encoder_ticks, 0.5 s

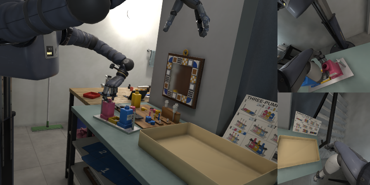R joints 104 30 -64 82 -112 100 -134, 611 -151 507, 0 0 -100, 100 0 0, 96, tips 15 -12 123, 21 106 124, 4 106 125, -13 107 122, -28 104 102. L joints 67 76 -88 111 117 -76 -99, 336 303 126, -1 -1 -100, 57 82 -2, 36, tips 15 -22 123, 25 -72 125, 5 -73 125, -10 -43 59, -22 -40 53. Torso joints 799. Base. Camera 488 -904 456, 0 98 -22, 99 2 12
3229,2388,1318,2986,774,3188,523,96,15,-12,123,21,106,124,4,106,125,-13,107,122,-28,104,102,2814,2917,1046,3307,3378,1182,918,36,15,-22,123,25,-72,125,5,-73,125,-10,-43,59,-22,-40,53,799,0,0,2048

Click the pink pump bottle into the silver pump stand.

3229,2388,1318,2987,774,3188,524,96,15,-12,123,21,106,124,4,106,125,-13,107,122,-28,104,102,2827,2930,1060,3316,3390,1166,934,39,15,-20,124,24,-74,126,6,-74,125,-10,-40,65,-21,-39,59,799,0,0,2048
